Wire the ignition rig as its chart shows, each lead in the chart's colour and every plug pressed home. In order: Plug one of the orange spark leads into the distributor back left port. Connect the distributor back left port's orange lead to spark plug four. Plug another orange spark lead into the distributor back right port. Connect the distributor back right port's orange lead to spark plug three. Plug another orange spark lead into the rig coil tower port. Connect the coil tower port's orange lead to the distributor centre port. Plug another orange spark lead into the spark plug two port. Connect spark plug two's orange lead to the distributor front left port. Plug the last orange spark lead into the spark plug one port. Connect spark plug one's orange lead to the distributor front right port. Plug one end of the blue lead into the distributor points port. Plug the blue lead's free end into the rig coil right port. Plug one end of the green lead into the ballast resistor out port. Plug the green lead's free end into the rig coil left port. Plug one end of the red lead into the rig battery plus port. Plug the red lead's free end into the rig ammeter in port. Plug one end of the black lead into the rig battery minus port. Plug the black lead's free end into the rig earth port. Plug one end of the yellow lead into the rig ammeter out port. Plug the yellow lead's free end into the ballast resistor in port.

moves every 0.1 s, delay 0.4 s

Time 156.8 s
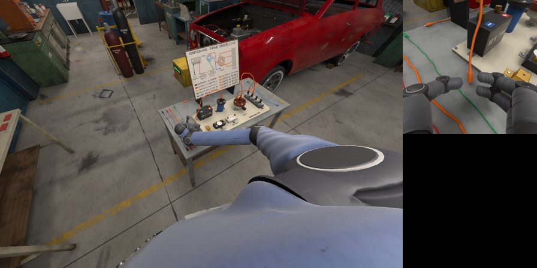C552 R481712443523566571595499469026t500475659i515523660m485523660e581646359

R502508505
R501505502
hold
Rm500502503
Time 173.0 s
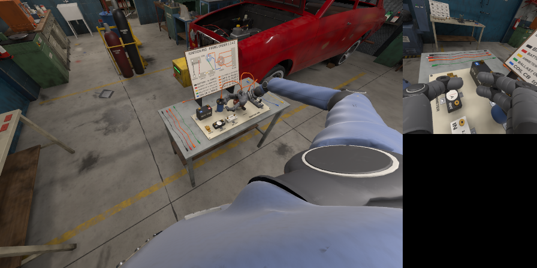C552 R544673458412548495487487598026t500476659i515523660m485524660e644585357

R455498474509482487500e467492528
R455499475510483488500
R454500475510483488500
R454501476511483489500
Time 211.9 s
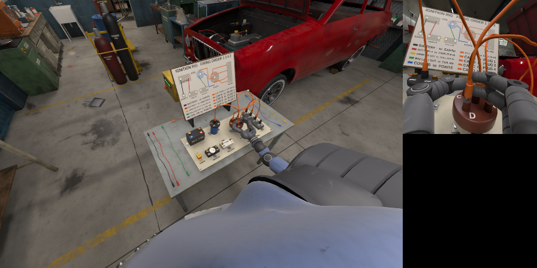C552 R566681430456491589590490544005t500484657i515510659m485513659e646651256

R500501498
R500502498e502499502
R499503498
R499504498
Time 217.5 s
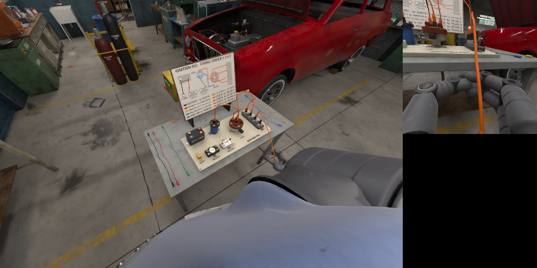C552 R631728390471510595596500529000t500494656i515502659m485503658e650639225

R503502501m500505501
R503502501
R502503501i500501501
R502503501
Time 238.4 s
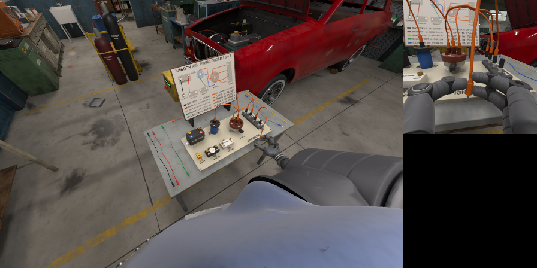C552 R602699404459514590591505541006t500485657i515513659m485514660e660629231

R458462528505501500500
R465466522505502500500e488518521
R473473517504502500500
R480487511503501500500
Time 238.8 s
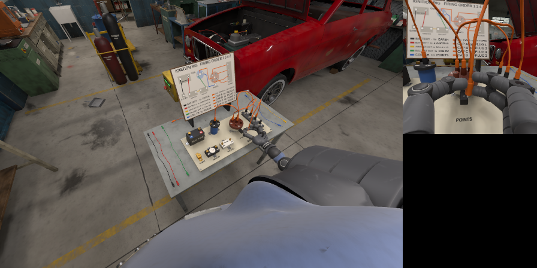C552 R582686419457508590590503543006t500485657i515513659m485514660e657637244

R486495508503501500500
R492499504
R497499500
hold
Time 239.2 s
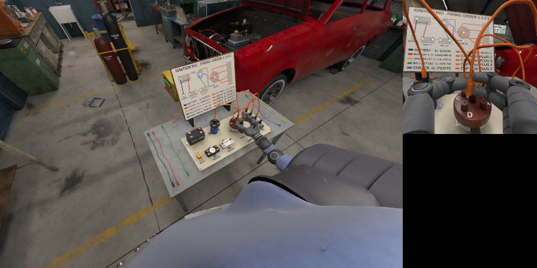C552 R569673428459502591591501541006t500485657i515513659m485514660e652645252

hold
hold
hold
hold
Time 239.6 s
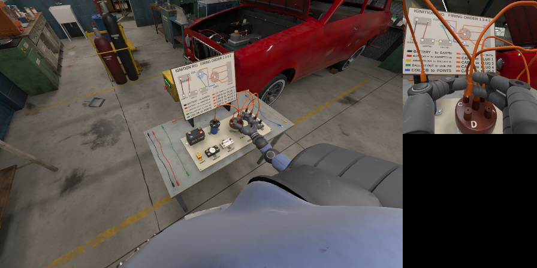C552 R566673430460500592592500540006t500485657i515513659m485514660e648648254

R500499498
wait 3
R498503500503500497500
R498507500506500495500
R498510500507500495500
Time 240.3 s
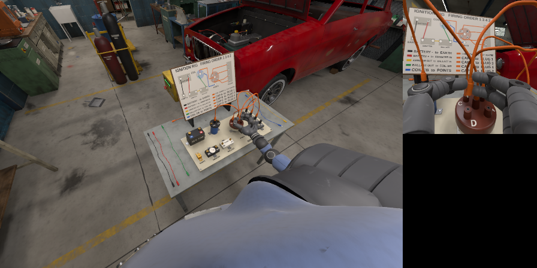C552 R567673430460500592592500540006t500485657i515513659m485514660e648648254

R498511500506500496500
R498511499
R499509499501500499500
R500505499
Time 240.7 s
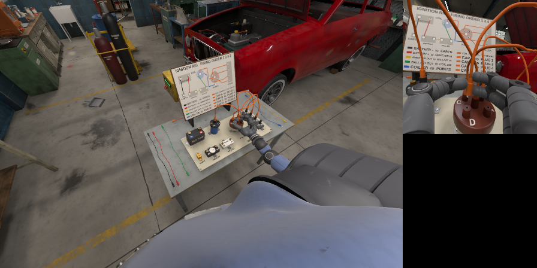C552 R566675430460497592591494540006t500485657i515513659m485514660e647649254

hold
hold
hold
R499498499
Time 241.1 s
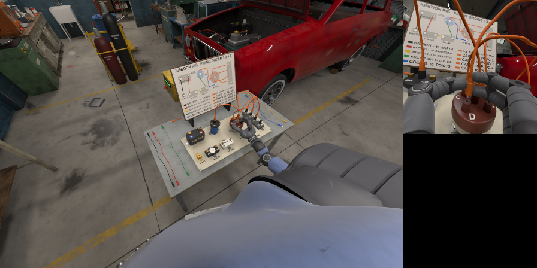C552 R566680430460494591591489539006t500485657i515513659m485514660e644652255

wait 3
R499501498
R499504497
R499504499e500500504
R499503502
R499502503
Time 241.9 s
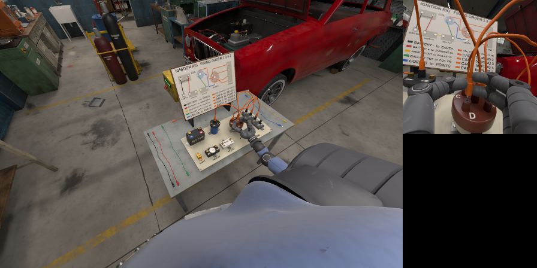C552 R566680430460494591591489539006t500485657i515513659m485514660e644652255

R499501502
R499500501
R499501500
R499502499
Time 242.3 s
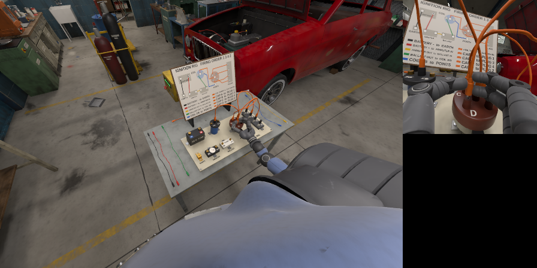C552 R566683431460494591591490540006t500485657i515513659m485514660e644653255

R500504498
R500505498
R499506499
R499507500
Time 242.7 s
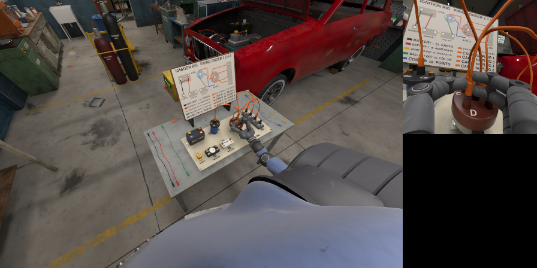C552 R566683431460494591591489539006t500485657i515513659m485514659e643653256

R499507500
R500507498
R500506497
hold
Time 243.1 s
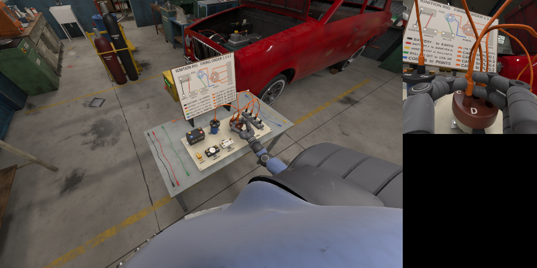C552 R566684431460494591591489539006t500485657i515513659m485515660e643654256

R499504499
hold
hold
hold
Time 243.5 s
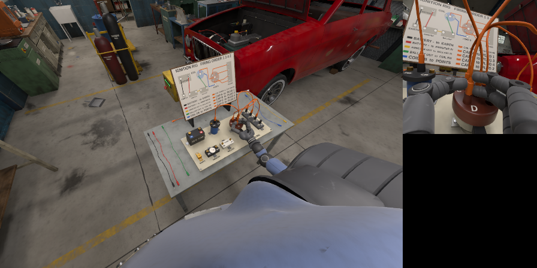C552 R566685431460494591591489539006t500485658i515513659m485515660e643654256

hold
hold
R499500499
R499498498
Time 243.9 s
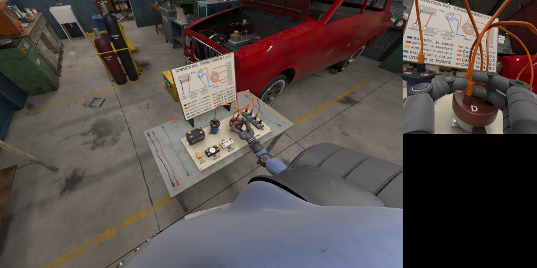C552 R566685431460494591591489539006t500485658i515513659m485515660e642654256

R499497498
hold
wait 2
Ri500488494m500486493
R499498498t500509494i500493496m500491495
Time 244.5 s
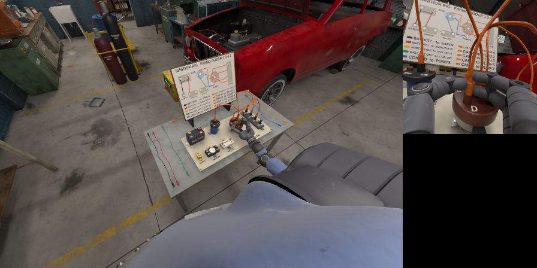C552 R566685431460495591591489540006t500485658i515513659m485515660e643654255

Rt500499499i500503499m500501498
Rt500491501i500509501m500508500
Rt500490501i500510501m500508500
Rt500491501i500508501m500508501
Rt500497500i500503500m500503500
R501498498
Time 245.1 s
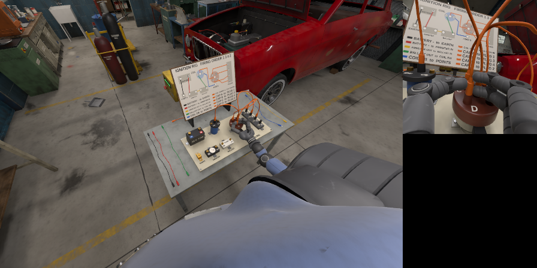C552 R566685431460494591591489540010t500484658i515515659m485516660e642654255

R504493489t500501500m500499500
R503486478500499500500
R485478472498497501500e515484486
R464474473496495502500
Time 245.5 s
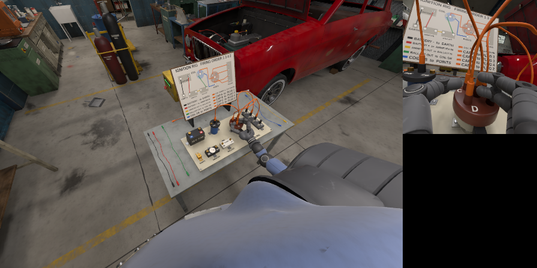C552 R566685431460494591591489539027t500475658i515523660m485524660e642654255

R445476481494494502500
R436481488493493502500e498504515
R431485494493493501500e494508524
R432489495492493501500
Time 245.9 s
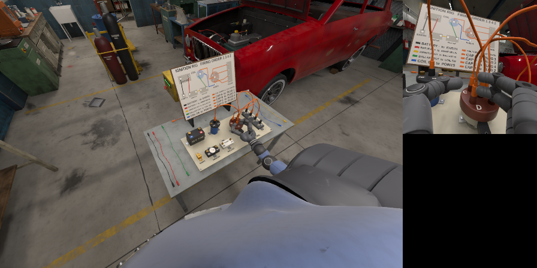C552 R562679422457496590590491542025t500475658i515523660m485523660e646650250

R431489496491493500500
R430489496490494499500
R430490496490495498500e478518536
R431492496489496497500e474519538
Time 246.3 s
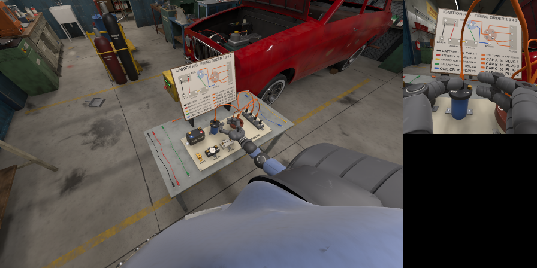C552 R537672417450504586586498550025t500475658i515523660m485523660e646651254

R431492497488497496500e467521540
R433493497487499495500e459523540
R432494497486501494500e449526542
R434497499485503493500e440526543
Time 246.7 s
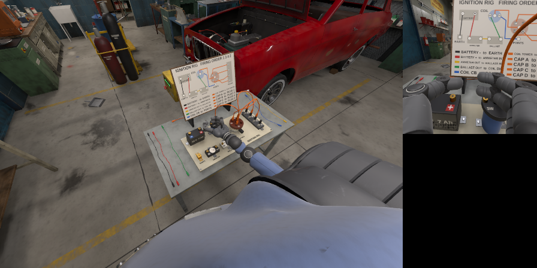C552 R508669416444516581583504556025t500475658i515523660m485523660e636660266

R436500504485504492500e430525544
R438502509484506493500e424521544
R441507516484507494500e421515544
R443510523485509495500e421508545
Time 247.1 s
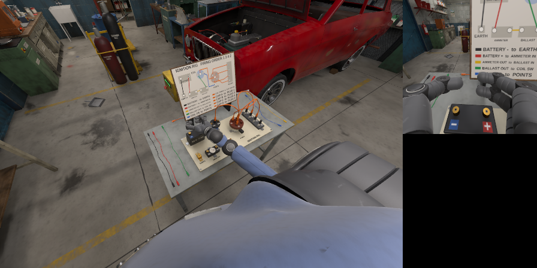C552 R481668415446534577584508554025t500475658i515523660m485523660e617671282

R449514530486510496500e426501545
R453516534486512497500e430495545
R461518536485515497500e436488546
R466519535485517497500e439483546
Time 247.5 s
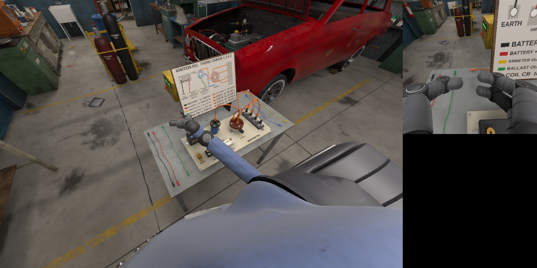C552 R457671421457555572589511544025t500475658i515523660m485523660e587680299

R474518535485520497500e442480545
R482518532484521497500e444478539
R489516528483523497500
R493515525481525498500
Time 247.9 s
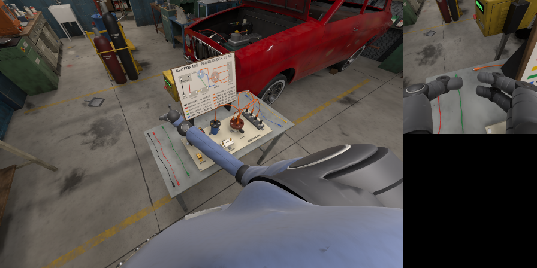C552 R440679436473570566596515523025t500476658i515523660m485523660e560678319

R496515523481526500500
R499515521481526501500
R502516519481527502500
R503516518481527504500
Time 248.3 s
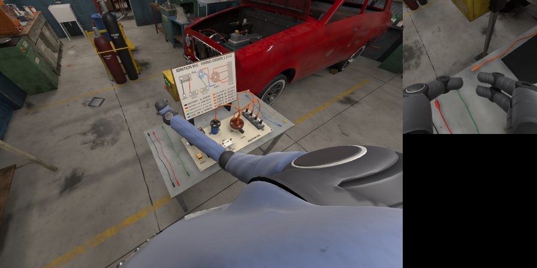C552 R434688449495585552599513489025t500476658i515523660m485523660e538669336

R505518515483526505500
R506520513486524506500
R506520509489520506500
R504519506492515505500
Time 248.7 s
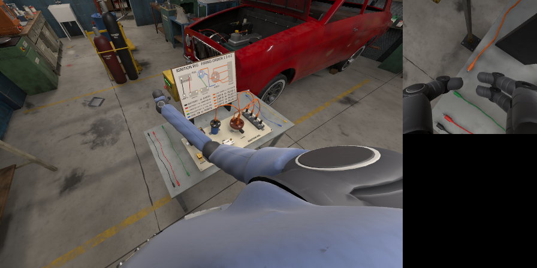C552 R435696458507596526586507450025t500476658i515523660m485523660e516658344

R502517503496509503500
R502515501498505501500
R501508499
R500502499
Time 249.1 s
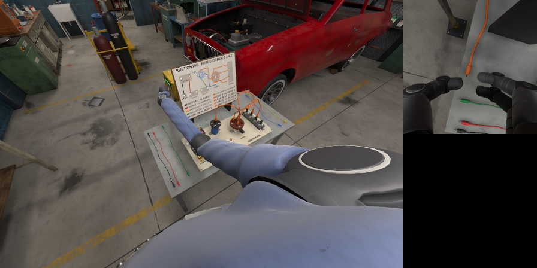C552 R437704463502600503566501425025t500475658i515523660m485523660e501648349

hold
hold
hold
hold
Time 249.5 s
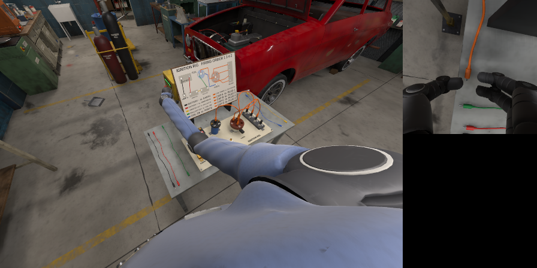C552 R438710464500600500560500420025t500476658i515523660m485523660e497645350

hold
R501497499
hold
hold
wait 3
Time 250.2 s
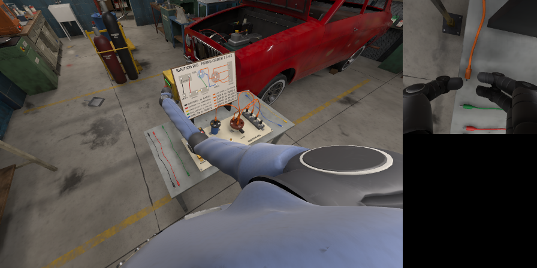C552 R438710464500600500561500420025t500476658i515523660m485523660e497645350

hold
R502506502500505500500
R504515505500509501500
R503521504500509501500
R502521502501506500500
R501517500e496494504
R501514499e497495503
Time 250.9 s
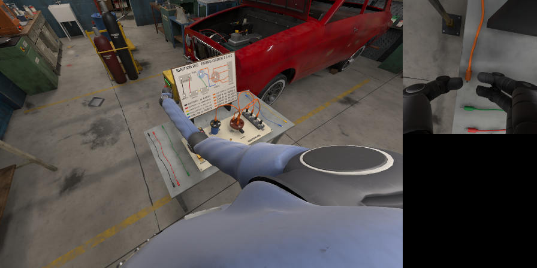C552 R438712466500600500557500418025t500476658i515523660m485523660e497645350

R500511498e496495504
R500508499e496494504
R500507498500500500500t500499501i500500501e497495504
R500507498t500499502
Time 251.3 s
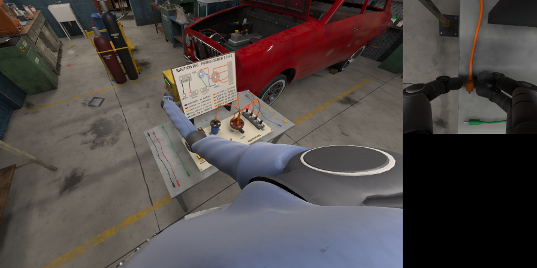C552 R439721467500600500551500414025t500476658i515523660m485523660e495643350

Rt500499501
Rt500501500i500499500m500498500
Rt500503500i500497500m500497500
Ri500498500
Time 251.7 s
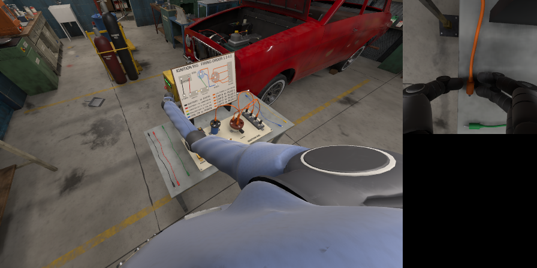C552 R439722468500600501551501414024t500476657i515523659m485523659e494642352

Rt500503500i500498500m500498500
R501503497t500505499i500496500m500496500
R501501497i500495500m500496500
R501500498t500504499m500496500
